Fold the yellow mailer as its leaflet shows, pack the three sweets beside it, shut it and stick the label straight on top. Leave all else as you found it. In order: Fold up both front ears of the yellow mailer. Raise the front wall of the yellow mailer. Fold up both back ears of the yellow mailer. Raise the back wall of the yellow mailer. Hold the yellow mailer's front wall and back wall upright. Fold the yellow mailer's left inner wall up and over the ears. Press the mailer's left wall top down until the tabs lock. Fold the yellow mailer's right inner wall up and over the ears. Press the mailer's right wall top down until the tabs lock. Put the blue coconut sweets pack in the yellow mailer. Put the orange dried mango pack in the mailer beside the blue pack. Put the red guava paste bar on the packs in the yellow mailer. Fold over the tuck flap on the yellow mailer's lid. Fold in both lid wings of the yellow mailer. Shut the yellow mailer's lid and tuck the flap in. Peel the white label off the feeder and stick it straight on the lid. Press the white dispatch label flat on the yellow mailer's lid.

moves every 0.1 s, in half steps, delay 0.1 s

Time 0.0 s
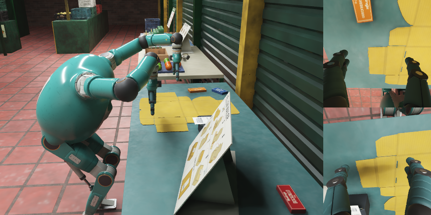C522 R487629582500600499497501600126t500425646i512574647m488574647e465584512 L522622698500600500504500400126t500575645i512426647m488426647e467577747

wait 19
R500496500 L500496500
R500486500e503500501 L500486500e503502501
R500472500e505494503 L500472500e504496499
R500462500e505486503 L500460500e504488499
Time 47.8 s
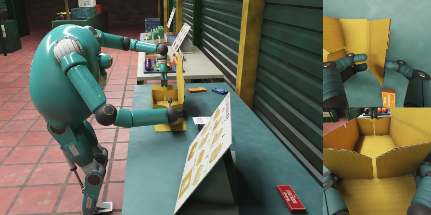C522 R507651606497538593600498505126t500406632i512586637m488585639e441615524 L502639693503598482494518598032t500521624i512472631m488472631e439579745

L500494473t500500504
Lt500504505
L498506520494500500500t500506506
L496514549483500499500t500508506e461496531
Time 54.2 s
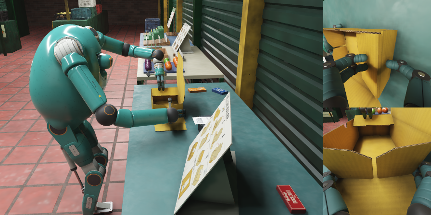C522 R507651608496538593600498505126t500406632i512587637m488584639e441615525 L498639663508588453497547588035t500526629i512473629m488474630e440587741

L497516503537498497500t500499500
L495516506534498494500t500499500m500501500
L496516508529496493500t500499500i500503501
L497516509522498489500i500503500m500501500
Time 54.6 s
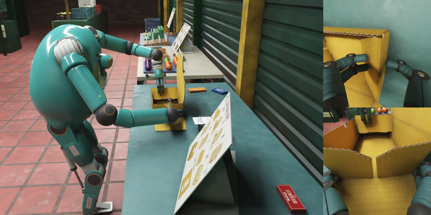C522 R507651608496538593600498505126t500406632i512587637m488584639e441615525 L497642664512597477496524597033t500525629i512474629m488476629e445585737

Ri500495502m500464510 L497514509515498487500t500499500i500503500m500501500
L497512509508498487500t500498500i500503500m500502500
L497512509507500487500i500503500
L496510508503500489500t500498499i500504500m500502500
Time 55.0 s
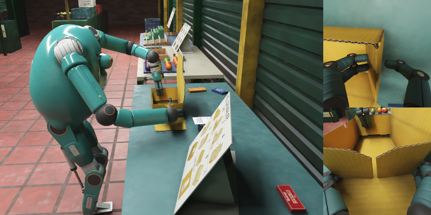C522 R507651608496538593600498505126t500406632i512587637m488584639e441615525 L497645666521597486496515599030t500523629i512475630m488477629e445586737

L496508508501500491500t500498499m500502500
Lt500498499i500505499m500503500
L497506505t500498499m500503499
Lt500498500i500506499
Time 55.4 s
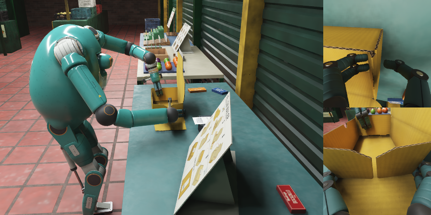C522 R507651608497537593600498505126t500406632i512587637m488584639e441615525 L496645666527596487497514599028t500521628i512475630m488477630e443586738

Lt500497500i500507499m500505499
Lt500497499i500508498
Lt500497499i500508498m500505499
Lt500497499i500508498m500506498
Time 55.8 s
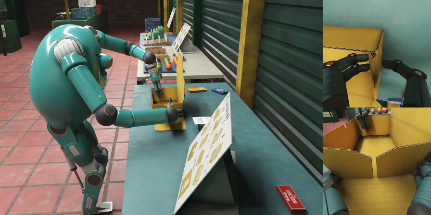C522 R506651608496537593600498505126t500406632i512587637m488584640e441616525 L496645666527596487497514599023t500518627i512477630m488479630e443586738

Lt500497499i500509498m500506498
Lt500496499m500507498
Lt500496499i500509497m500507498
Lt500496499i500510497m500507498
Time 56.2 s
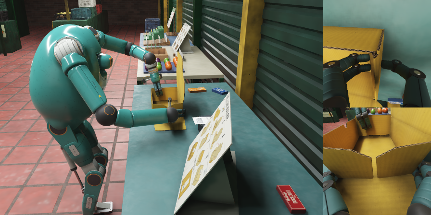C522 R506651609496537593600498505126t500406632i512587637m488584640e441616525 L496645666527596487497514599019t500515626i512479630m488481630e443586738

Lt500495498i500511496m500508497
Lt500494498m500509497
Lt500494497i500512495m500510496
Lt500493497
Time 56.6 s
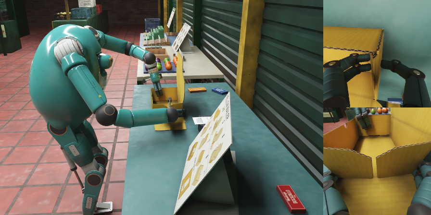C522 R506651609496537593600498505126t500406632i512587637m488584640e441616525 L496645666527596487497514599017t500515627i512479630m488481630e443586738

Li500512495m500510495
Lt500493497i500513495
R500500500500500500500 Lt500492496i500513494m500511494
hold
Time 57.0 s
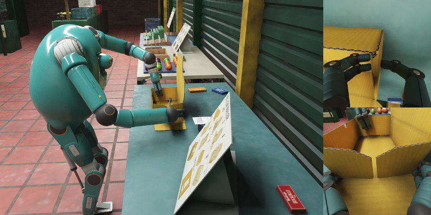C522 R506651609496537593600498505126t500406632i512587637m488584640e441616525 L496645666527596487497514599017t500514627i512480631m488482630e443586738

hold
Lt500490495i500515493m500513494
R500500500
hold
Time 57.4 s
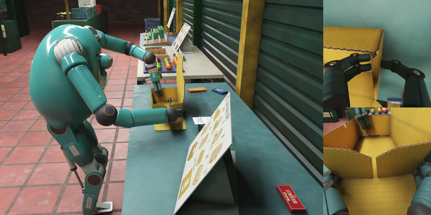C522 R506651609497537593600498505126t500406632i512587637m488584640e441616525 L496645666527596488497514599016t500514626i512481631m488482630e443586738

Lt500489494i500515492m500513493
hold
Rt500517509i500497501m500473509 Lt500488494i500516492m500515493
Rt500506503i500499500m500491504
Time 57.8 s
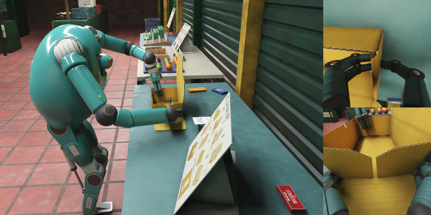C522 R506651609497537593600498505126t500406632i512587637m488584639e441616525 L496645666527596488497514599015t500514626i512481631m488483630e443586738

Rt500499500i500501500m500501500 Lt500487494i500517491m500515492
Rt500498498i500503499m500502498
Rt500497498i500504499m500503498
Rt500497497i500505498m500504497
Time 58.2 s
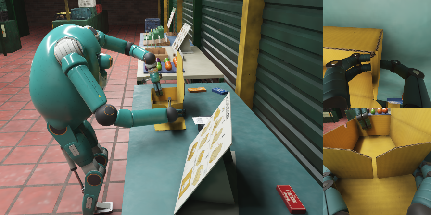C522 R506651609497537593600498505126t500403630i512590636m488587638e441616525 L496645667527596488497513599013t500513626i512482631m488483631e443586738

Rt500496497i500510495m500515491
Rt500497497i500509495
Ri500506496
Rt500498499i500503498
